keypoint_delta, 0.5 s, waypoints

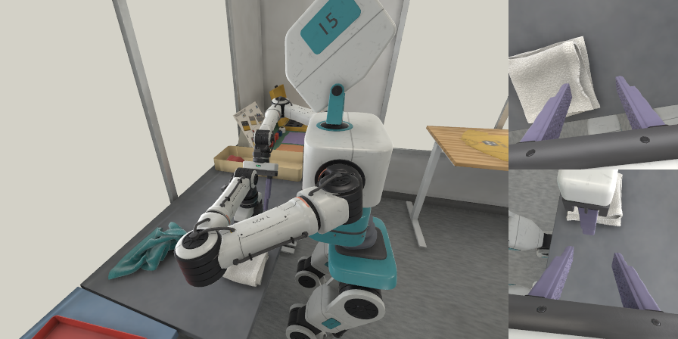R -22 540 711, -14 88 -45, -94 3 35, 59. L -46 609 610, 1 100 4, 37 -4 93, 68. Base. Camera 676, -3 47 88, 100 6 0

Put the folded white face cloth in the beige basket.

R498498481495502501505510522 L466465504495500495498498503 B500500500
